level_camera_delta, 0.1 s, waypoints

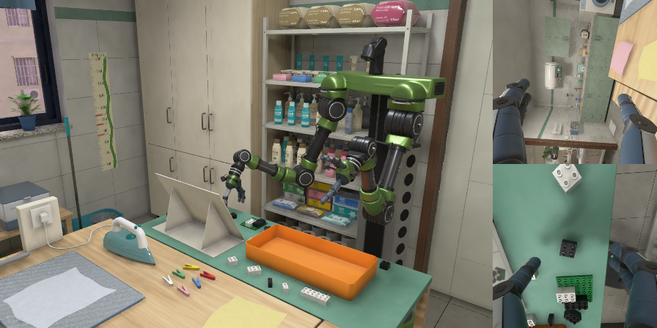R -65 767 1855, 1 100 0, 61 0 79, 104, tips 0 -61 145, 12 60 146, -12 60 146. L 260 433 1248, -72 0 -69, 0 100 0, 126, tips 0 75 145, 12 -74 147, -12 -74 147. Base. Camera 840, 0 29 96, 100 0 0

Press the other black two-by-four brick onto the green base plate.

R441500557500504501501t500500500i500500500m500500500 L500500499500500500500i500500500m500500500 B500500500
